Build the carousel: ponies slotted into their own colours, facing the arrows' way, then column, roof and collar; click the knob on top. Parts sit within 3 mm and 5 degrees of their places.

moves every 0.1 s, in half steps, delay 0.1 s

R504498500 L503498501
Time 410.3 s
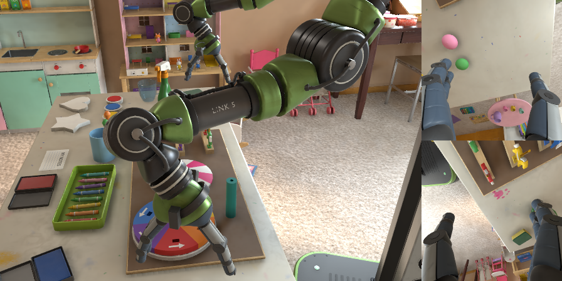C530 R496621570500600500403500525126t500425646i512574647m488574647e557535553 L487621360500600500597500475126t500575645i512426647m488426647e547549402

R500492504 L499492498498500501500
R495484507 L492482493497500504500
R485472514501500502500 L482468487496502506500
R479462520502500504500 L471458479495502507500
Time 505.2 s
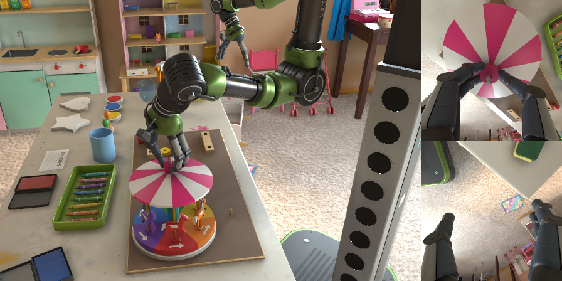C530 R523633656499600501424498565126t500425646i512574647m488574647e572548612 L473626436505600499418504557019t500517644i512481646m488480646e555589474

L503504501
hold
hold
hold
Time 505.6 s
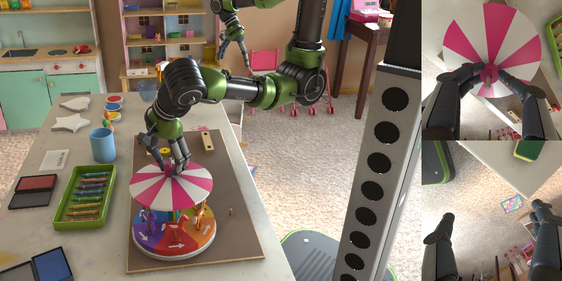C530 R523633656499600501424498565126t500425646i512574647m488574647e572548612 L473627436505600499418504557020t500518644i512481646m488480646e555589474

Lt500487495i500514495m500514495
L504498498t500501500i500501500m500501500
L504496498t500501500i500499500m500499500
L502494499t500502500i500497500m500497500
L503486501499500498500t500502500i500496500m500496500
L504474504499502498500t500508500i500492500m500492500
L512466519499504498500t500513501i500489500m500489500
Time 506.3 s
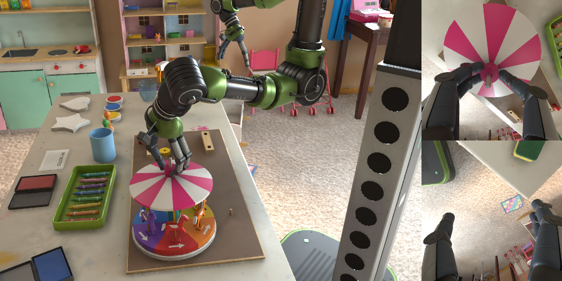C530 R523633656499600501424498565126t500425646i512574647m488574647e572548612 L473626436505600498418505557027t500521645i512477647m488477647e554589474

L518466540499508498500
L524478569497514499500m500495500
L525494595498520501500t500503500
L519512614501524502500
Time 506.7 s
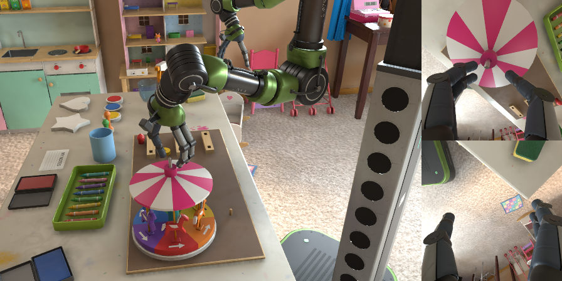C530 R523633656499600501424498565126t500425646i512574647m488574647e572548612 L476621444506600497422506562048t500533646i512467647m488467647e559589477

L510528625504528503500t500501500
L495540628504528503500
L484548627504526503500
L476552624504524503500
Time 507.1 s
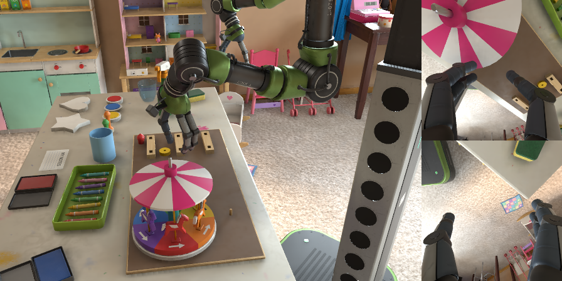C530 R524633656499600501424498565126t500425646i512574647m488574647e572548612 L477626466504600496433505574049t500534645i512467647m488467647e567588479

L467554622504524503500
L463554622504526503500
L458556620504526503500
L458556620504524503500
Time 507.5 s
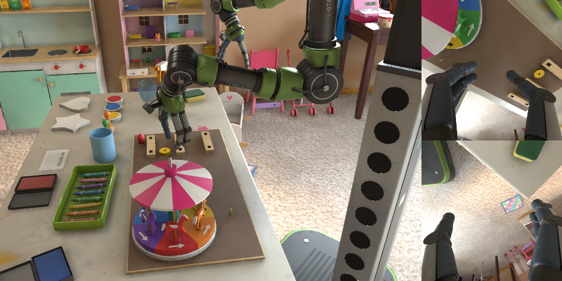C530 R523633656499600501424498565126t500425646i512574647m488574647e572548612 L471635487503600497445504583049t500534645i512467647m488467647e564589476

L458556620505524502500
L460556621505526502500
L464556619504526503500
L469558616504526503500
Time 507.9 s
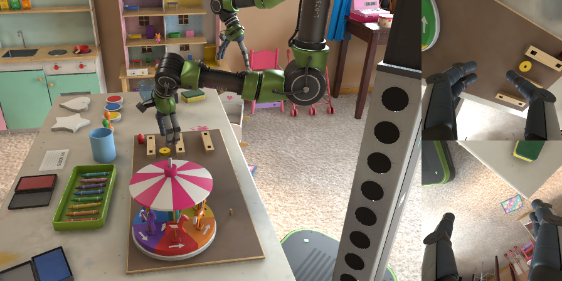C530 R523633656499600501424498565126t500425646i512574647m488574647e572549612 L463645508502600498458502591049t500534645i512467647m488467647e553589477

L476558608504524503500
L483554590504520503500
L490550568504516503500
L495542543
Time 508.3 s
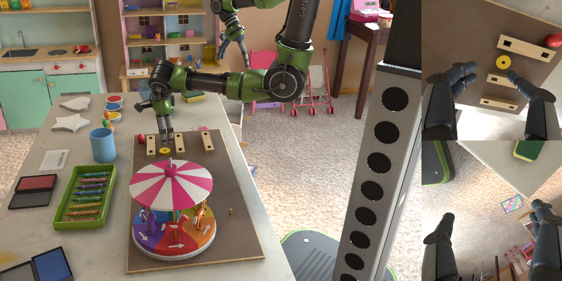C530 R523633656499600501424498565126t500425646i512574647m488574647e572549612 L459655526501600499471501596049t500534645i512467647m488467647e544588481

L498532523
L500518509503502501500
hold
hold
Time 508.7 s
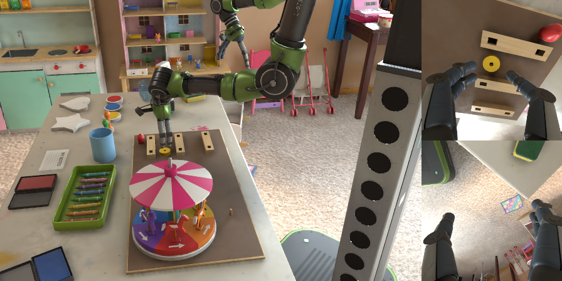C530 R523633656499600501424498565126t500425646i512574647m488574647e572549612 L459661530500600500474500597049t500534645i512467647m488467647e542587482

hold
L502510499
L502524499
L502536499
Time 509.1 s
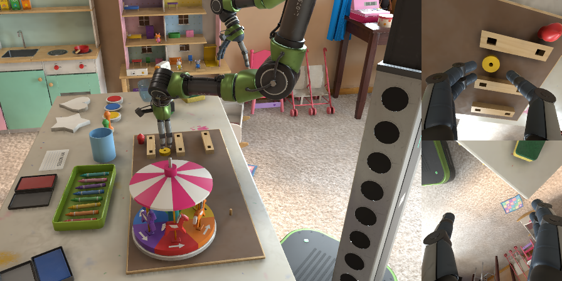C530 R523633656499600501424498565126t500425646i512574647m488574647e572549612 L459662530500600500474500597049t500534645i512467647m488467647e542587482

L500542500
L499540498
L501532497
L502520499
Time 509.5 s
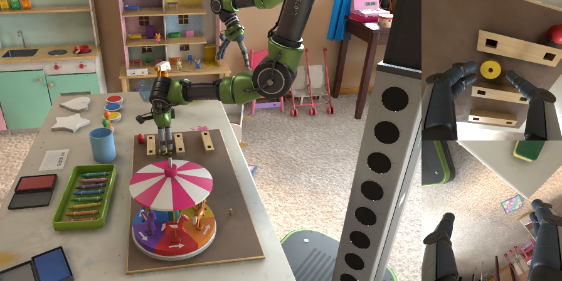C530 R523633656499600501424498565126t500425646i512574647m488574647e572549612 L458669530500600500474500597049t500534645i512467647m488467647e540587483

hold
hold
hold
hold
